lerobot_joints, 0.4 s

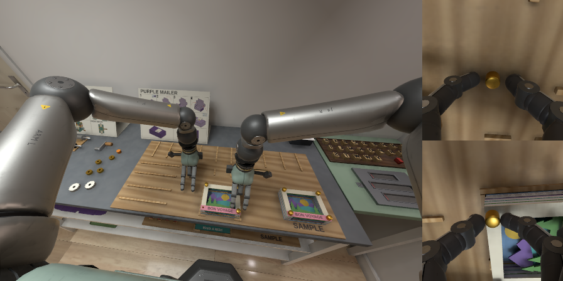R joints 108 21 -112 117 -69 7 5, 438 -67 73, 3 0 -100, -100 0 -3, 15, tips 0 -17 145, 23 78 145, 0 16 146, -23 78 145. L joints 105 27 -120 101 -65 9 -18, 523 144 27, -1 0 -100, 100 0 -1, 26, tips 0 23 145, 23 -103 129, 0 -21 147, -23 -102 129. Torso joints 671. Base. Camera 138 10 603, 72 8 -69, 11 -99 0
{"right_j1.pos": 108.4, "right_j2.pos": 21.0, "right_j3.pos": -112.0, "right_j4.pos": 117.5, "right_j5.pos": -68.7, "right_j6.pos": 6.6, "right_j7.pos": 4.9, "right_grip.pos": 12, "right_thumb_x.pos": 0.0, "right_thumb_y.pos": -17.0, "right_thumb_z.pos": 144.7, "right_index_x.pos": 23.0, "right_index_y.pos": 78.4, "right_index_z.pos": 145.0, "right_middle_x.pos": 0.0, "right_middle_y.pos": 15.6, "right_middle_z.pos": 146.3, "right_ring_x.pos": -23.0, "right_ring_y.pos": 77.7, "right_ring_z.pos": 145.5, "left_j1.pos": 104.7, "left_j2.pos": 26.7, "left_j3.pos": -120.1, "left_j4.pos": 100.6, "left_j5.pos": -64.7, "left_j6.pos": 9.1, "left_j7.pos": -17.5, "left_grip.pos": 20, "left_thumb_x.pos": 0.0, "left_thumb_y.pos": 22.6, "left_thumb_z.pos": 145.0, "left_index_x.pos": 23.0, "left_index_y.pos": -102.7, "left_index_z.pos": 129.1, "left_middle_x.pos": 0.0, "left_middle_y.pos": -20.7, "left_middle_z.pos": 146.8, "left_ring_x.pos": -23.0, "left_ring_y.pos": -102.2, "left_ring_z.pos": 129.4, "t1.pos": 671.5, "forward.pos": 0.0, "left.pos": 0.0, "turn_left.pos": 0.0}

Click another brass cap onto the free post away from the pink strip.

{"right_j1.pos": 109.7, "right_j2.pos": 21.5, "right_j3.pos": -111.0, "right_j4.pos": 117.9, "right_j5.pos": -69.6, "right_j6.pos": 8.2, "right_j7.pos": 5.1, "right_grip.pos": 15, "right_thumb_x.pos": 0.0, "right_thumb_y.pos": -18.7, "right_thumb_z.pos": 144.6, "right_index_x.pos": 23.0, "right_index_y.pos": 92.4, "right_index_z.pos": 137.0, "right_middle_x.pos": 0.0, "right_middle_y.pos": 17.4, "right_middle_z.pos": 146.3, "right_ring_x.pos": -23.0, "right_ring_y.pos": 91.7, "right_ring_z.pos": 137.5, "left_j1.pos": 104.7, "left_j2.pos": 26.7, "left_j3.pos": -120.1, "left_j4.pos": 100.6, "left_j5.pos": -64.7, "left_j6.pos": 9.1, "left_j7.pos": -17.5, "left_grip.pos": 21, "left_thumb_x.pos": 0.0, "left_thumb_y.pos": 22.3, "left_thumb_z.pos": 145.1, "left_index_x.pos": 23.0, "left_index_y.pos": -103.0, "left_index_z.pos": 128.7, "left_middle_x.pos": 0.0, "left_middle_y.pos": -20.8, "left_middle_z.pos": 147.2, "left_ring_x.pos": -23.0, "left_ring_y.pos": -102.1, "left_ring_z.pos": 129.6, "t1.pos": 671.5, "forward.pos": 0.0, "left.pos": -0.1, "turn_left.pos": 0.0}
